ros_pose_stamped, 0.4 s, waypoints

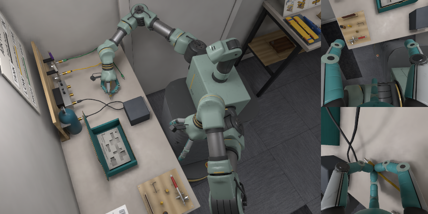R 505 -233 26, 10 54 -84, -15 -82 -54, 6, tips 0 -12 131, 9 4 133, -10 4 133. L 247 227 332, 17 1 -99, 44 -90 7, 142, tips 0 82 147, 71 -41 147, -71 -41 147. Base. Camera 474 484 1166, -17 -44 -88, -96 26 6
right_pose: {position: {x: 0.5048, y: -0.2329, z: 0.0255}, orientation: {x: -0.955, y: 0.088, z: -0.027, w: 0.283}}
right_gripper: {position: 0.0055}
right_thumb: {thumb_x: 0.0000, thumb_y: -0.0120, thumb_z: 0.1305}
right_index: {index_x: 0.0089, index_y: 0.0037, index_z: 0.1332}
right_middle: {middle_x: -0.0098, middle_y: 0.0041, middle_z: 0.1330}
left_pose: {position: {x: 0.2469, y: 0.2273, z: 0.3323}, orientation: {x: 0.970, y: 0.228, z: 0.083, w: 0.016}}
left_gripper: {position: 0.1421}
left_thumb: {thumb_x: 0.0000, thumb_y: 0.0820, thumb_z: 0.1466}
left_index: {index_x: 0.0711, index_y: -0.0410, index_z: 0.1465}
left_middle: {middle_x: -0.0711, middle_y: -0.0410, middle_z: 0.1465}
base: {forward: 0.0000, left: 0.0000, turn_left: 0.000}

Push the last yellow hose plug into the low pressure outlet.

right_pose: {position: {x: 0.5189, y: -0.2284, z: 0.0663}, orientation: {x: -0.955, y: 0.088, z: -0.027, w: 0.283}}
right_gripper: {position: 0.0000}
right_thumb: {thumb_x: 0.0000, thumb_y: -0.0073, thumb_z: 0.1288}
right_index: {index_x: -0.0018, index_y: -0.0009, index_z: 0.1258}
right_middle: {middle_x: 0.0006, middle_y: -0.0006, middle_z: 0.1256}
left_pose: {position: {x: 0.2468, y: 0.2275, z: 0.3322}, orientation: {x: 0.970, y: 0.228, z: 0.083, w: 0.016}}
